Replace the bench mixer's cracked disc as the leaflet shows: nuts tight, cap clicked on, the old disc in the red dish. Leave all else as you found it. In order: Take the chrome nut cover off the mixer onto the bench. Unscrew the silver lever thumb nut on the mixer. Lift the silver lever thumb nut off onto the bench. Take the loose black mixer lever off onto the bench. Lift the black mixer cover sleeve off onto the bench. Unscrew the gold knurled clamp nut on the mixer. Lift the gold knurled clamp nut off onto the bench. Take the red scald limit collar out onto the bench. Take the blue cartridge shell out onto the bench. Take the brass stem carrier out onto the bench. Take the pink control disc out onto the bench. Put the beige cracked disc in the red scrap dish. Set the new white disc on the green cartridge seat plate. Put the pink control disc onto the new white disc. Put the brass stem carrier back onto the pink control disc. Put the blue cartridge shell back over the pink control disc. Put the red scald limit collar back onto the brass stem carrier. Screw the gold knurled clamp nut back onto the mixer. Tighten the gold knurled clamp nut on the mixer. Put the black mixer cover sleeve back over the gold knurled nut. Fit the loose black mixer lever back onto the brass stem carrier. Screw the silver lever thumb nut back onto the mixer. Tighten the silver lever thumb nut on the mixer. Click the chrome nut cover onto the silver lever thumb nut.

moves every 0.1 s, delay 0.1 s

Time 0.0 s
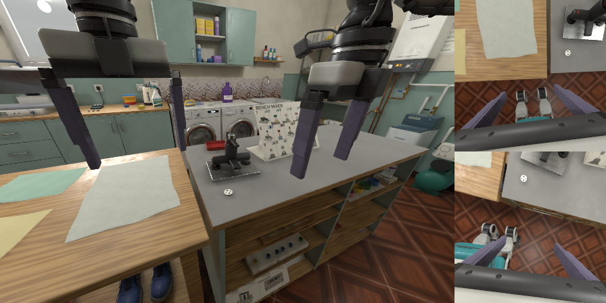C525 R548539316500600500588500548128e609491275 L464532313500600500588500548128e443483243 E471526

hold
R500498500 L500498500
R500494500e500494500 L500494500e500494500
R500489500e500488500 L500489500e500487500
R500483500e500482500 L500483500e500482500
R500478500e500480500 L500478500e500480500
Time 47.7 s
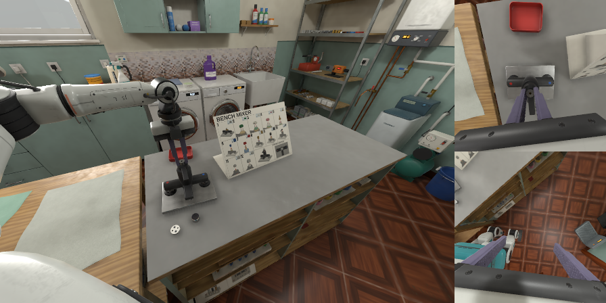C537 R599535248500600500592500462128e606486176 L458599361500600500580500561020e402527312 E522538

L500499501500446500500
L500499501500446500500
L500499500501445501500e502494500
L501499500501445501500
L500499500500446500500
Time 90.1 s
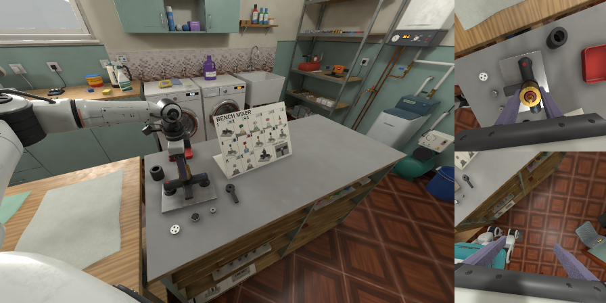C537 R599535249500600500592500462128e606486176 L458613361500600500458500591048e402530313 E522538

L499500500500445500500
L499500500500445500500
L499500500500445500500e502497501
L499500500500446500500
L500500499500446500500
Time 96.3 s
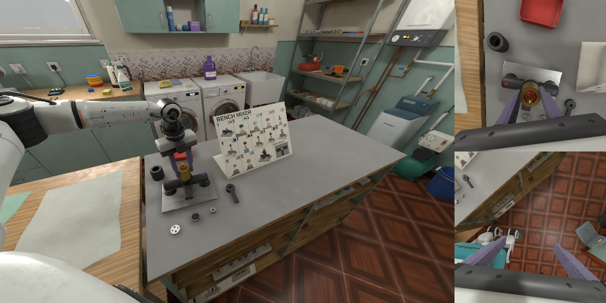C537 R599535248500600500592500462128e606486176 L458613361500600500566500575048e402531313 E522538

L500499500500445501500
L500499500500445501500
L500499500500446501500
L500499500500446501500e501496500
L500499500500445501500
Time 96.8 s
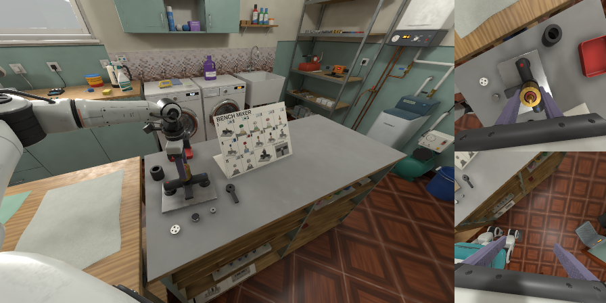C537 R599535248500600500592500462128e606486176 L458613361500600500468500595048e402531313 E522538

L500499500500445500500
L500499500500446500500
L500499500500446500500e502497501
L500499500500445500500
L500499500500445500500
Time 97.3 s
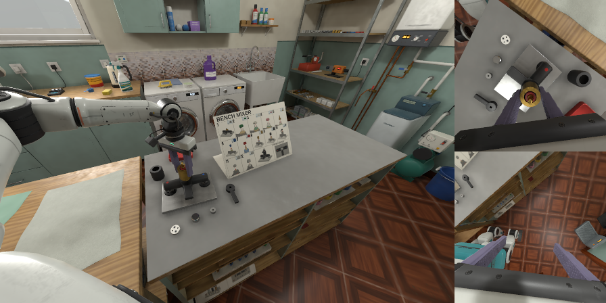C537 R599535248500600500592500462128e606486176 L458613361500600500402500521048e402530313 E522538

L500499500499445500500e501496500
L500499500500445500500
L500499500500445500500
L500499500500446500500
L500499500500446500500e503495501
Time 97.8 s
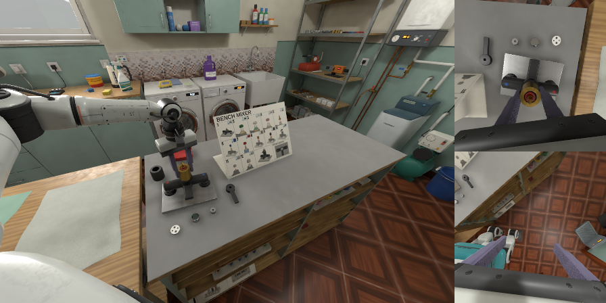C537 R599535248500600500592500462128e606486176 L458613361500600500433500426048e403529313 E522538

L500499500500446500500
L500498500500445500500
L500499500500445500500
L500499500500450500500
L500497500500469500500
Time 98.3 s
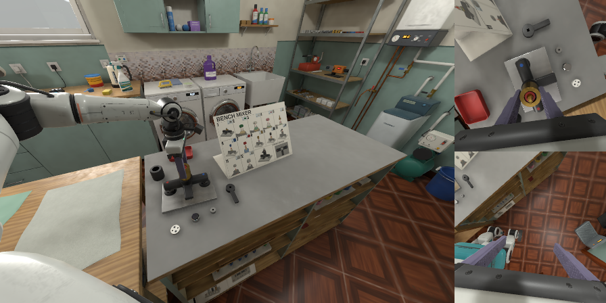C537 R599535249500600500592500462128e606486176 L458613361500600500528500404048e403527313 E522538

L500495500500489500500
L500496500
hold
L500499500
hold
L500497500
L500490500
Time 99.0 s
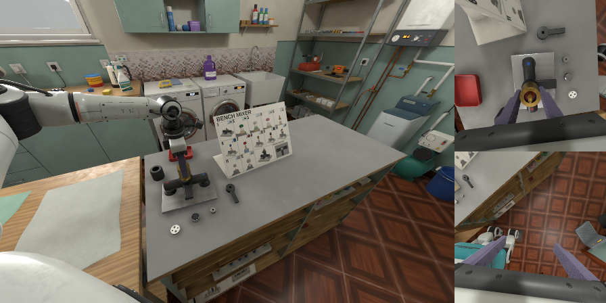C537 R599535248500600500592500462128e606486176 L458611361500600500537500407048e403527313 E522538

L500481500
L500475500
L500472499e500487497
L500471500
L500472500499503500500
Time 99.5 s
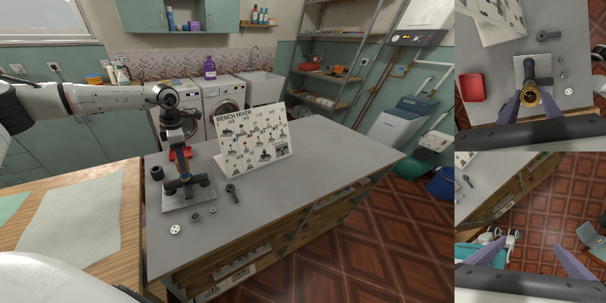C537 R599535248500600500592500462128e606486176 L458600361500600501537501407048e402522311 E522538

L501474499499516500500
L502477497500531500500
L505483493500543500500
L508490489500550500500
L511498484500553500500
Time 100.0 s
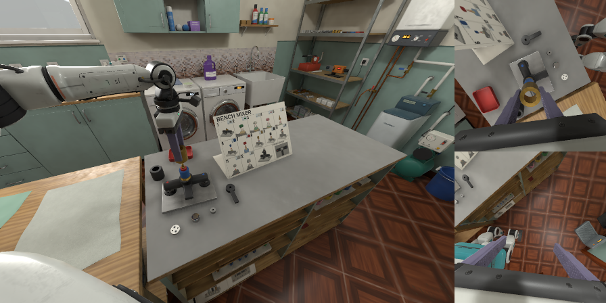C537 R599535248500600500592500462128e606486176 L460588359500600500485500401048e402520310 E522538

L514504480500553500500e498501499
L515510478500553500500e500500500
L516513478500554500500
L516517477499554500500
L516518477499553499500
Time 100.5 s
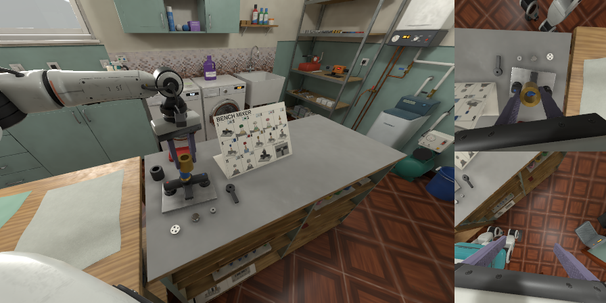C537 R599535248500600500592500462128e606486176 L467592347499600500408500462048e402522311 E522538

L515519478499553499500e504506504
L514519479500554499500e505505504
L514520479500554500500e506505505
L514521480500553500500e507507506
L514522481499553500500e509508507
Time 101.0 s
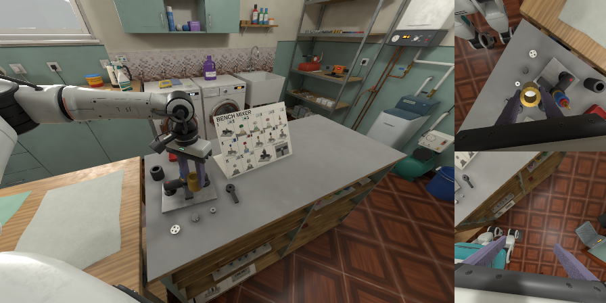C537 R599535248500600500592500462128e606486176 L476604335499600500419499559048e405526314 E522538

L513522481499553499500e508508506
L513522481500554499500e509508506
L512523481500554500500e511508507
L512524482500553500500e514510508
L512524483499553500500e514509508
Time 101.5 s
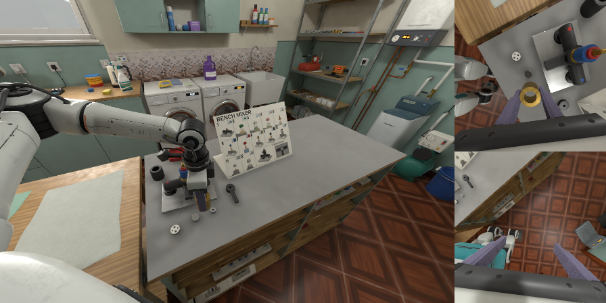C537 R599535248500600500592500462128e606486176 L483617325500600500509500600048e412530318 E522538

L510525485499554500500e514509507
L508525487500553499500e511510505
L506522490500551499500e510509504
L504519494500547500500e510506504
L502516498500529500500
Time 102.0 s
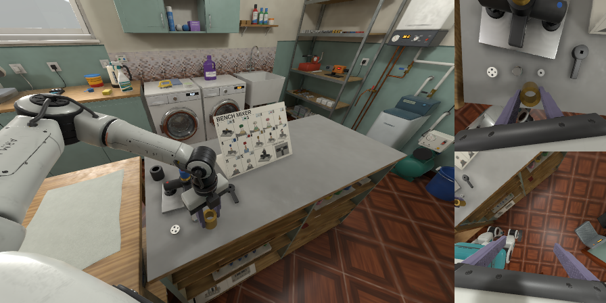C537 R599535249500600500592500462128e606486176 L487630318500600500589500546048e418535321 E522538

L500512499500510500515
L500506500
hold
hold
hold
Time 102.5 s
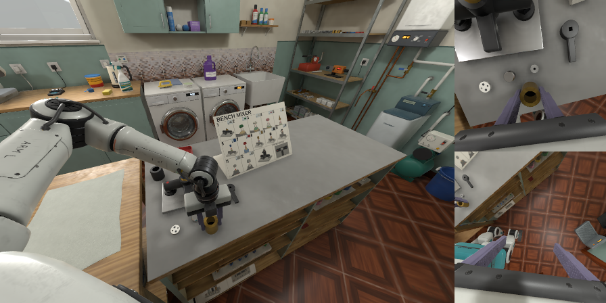C537 R599535249500600500592500462128e606486176 L488635318500600500595500530056e419537321 E522538

hold
hold
hold
L500489500
L500478501500500500476
L498469504
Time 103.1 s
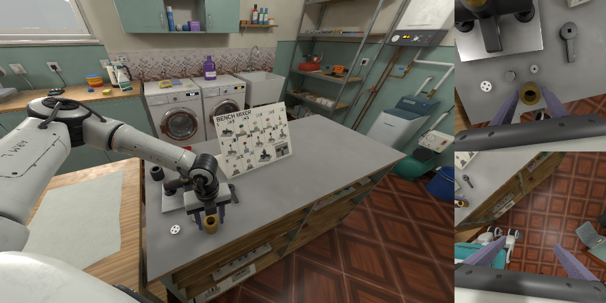C537 R599535249500600500592500462128e606486176 L488630318500600500595500531063e418535321 E522538

L493464508
L486464520
L478468531
L474472538
L472476541
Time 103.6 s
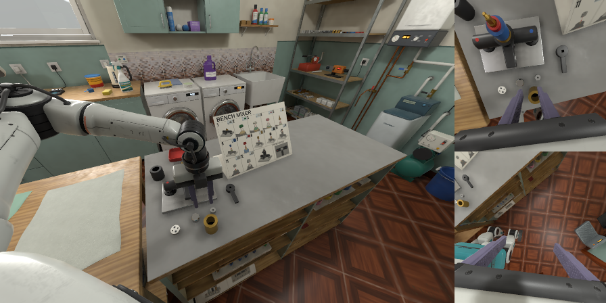C537 R599535248500600500592500462128e606486176 L479612331501600500595499530039e407528315 E522538

L471479542e487494491
L470482543e489494492
L470485543
L471490541
L477497534
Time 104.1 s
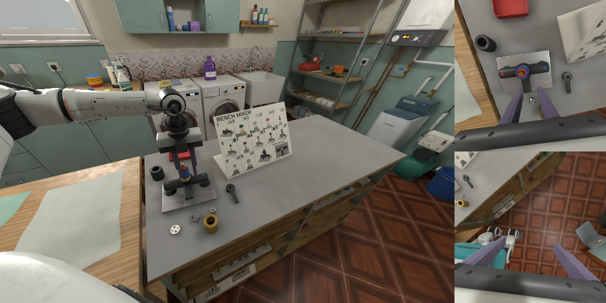C537 R599535248500600500592500462128e606486176 L463602354501600500595499530039e401527311 E522538

L484505524
L492512513
L497516504
L499511500
hold
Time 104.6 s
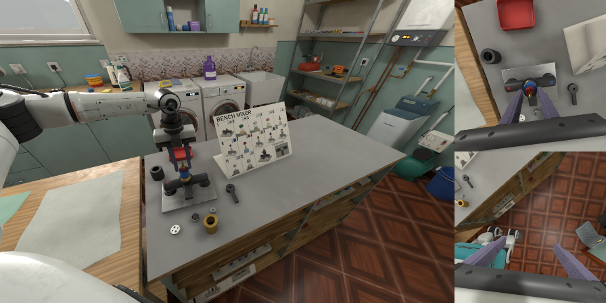C537 R599535248500600500592500462128e606486176 L458607361500600500595500530039e402529312 E522538

L501500500500500500500
L501500500500500500481
L500500500
hold
hold
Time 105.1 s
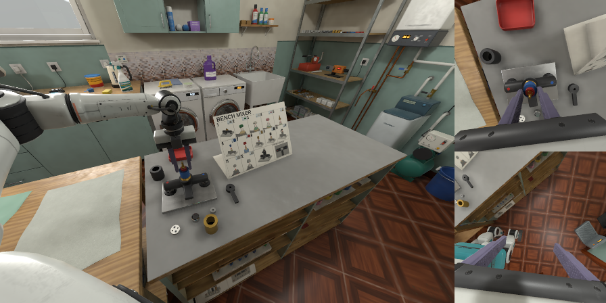C537 R599535249500600500592500462128e606486176 L458607361500600500595500530032e402529312 E522538

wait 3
L500500500500500500495
hold
hold
L500490500
L500480500
L500474500
